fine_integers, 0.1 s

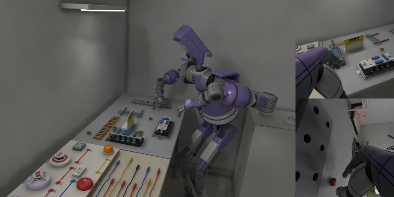R 247 -329 855, 73 14 -67, -20 98 -1, 13, tips 15 27 125, 15 67 125, 6 43 74, -10 40 66. L 361 297 1062, -27 -32 -91, -76 64 0, 96, tips 15 12 123, 21 -106 124, 4 -106 125, -13 -107 122. Base. Camera 1111 1274 1582, -42 -84 -35, -90 43 5
24698,-32900,85509,-2314,22933,945,1263,1523,2731,12463,1534,6656,12507,620,4331,7414,-982,4038,6612,36078,29716,106222,11518,-24806,2591,9600,1502,1200,12308,2110,-10567,12423,398,-10621,12530,-1253,-10690,12154,0,0,0

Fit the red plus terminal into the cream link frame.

24565,-32803,85180,-148,21700,99,1291,1514,2736,12465,1521,6640,12501,614,4341,7435,-980,4038,6622,36085,29745,106250,11517,-24811,2582,9600,1501,1200,12308,2111,-10567,12423,399,-10621,12530,-1255,-10690,12154,1,14,0
